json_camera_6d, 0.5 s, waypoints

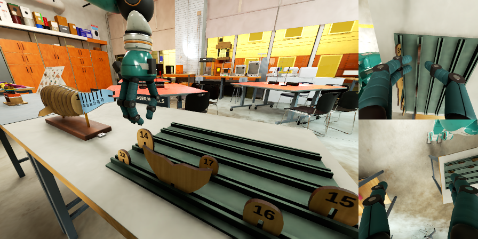R 368 -194 -253, 0 94 34, -75 -22 62, 126, tips 0 -75 146, 12 74 147, -12 74 147. L -92 -9 340, -2 95 31, 50 -26 83, 26, tips 0 22 145, 12 -21 147, -12 -21 147. Base. Head 41 20. Camera 1064, 0 -94 -34
{"right": {"position": [0.368, -0.194, -0.253], "rotation": [-0.659, 0.262, -0.705, -0.752, -0.225, 0.620], "gripper": 0.126, "thumb": [0.000, -0.075, 0.146], "index": [0.012, 0.074, 0.147], "middle": [-0.012, 0.074, 0.147]}, "left": {"position": [-0.092, -0.009, 0.340], "rotation": [-0.867, -0.172, 0.467, 0.497, -0.258, 0.828], "gripper": 0.026, "thumb": [0.000, 0.022, 0.145], "index": [0.012, -0.021, 0.147], "middle": [-0.012, -0.021, 0.147]}, "base": [0.000, 0.000, 0.000], "head": [0.719, 0.349]}

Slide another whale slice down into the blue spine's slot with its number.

{"right": {"position": [0.368, -0.193, -0.253], "rotation": [-0.659, 0.262, -0.705, -0.752, -0.224, 0.620], "gripper": 0.126, "thumb": [0.000, -0.075, 0.146], "index": [0.012, 0.074, 0.147], "middle": [-0.012, 0.074, 0.147]}, "left": {"position": [-0.094, 0.007, 0.346], "rotation": [-0.863, -0.171, 0.474, 0.504, -0.268, 0.821], "gripper": 0.017, "thumb": [0.000, 0.018, 0.146], "index": [0.012, -0.015, 0.147], "middle": [-0.012, -0.016, 0.147]}, "base": [0.000, 0.000, 0.000], "head": [0.718, 0.349]}
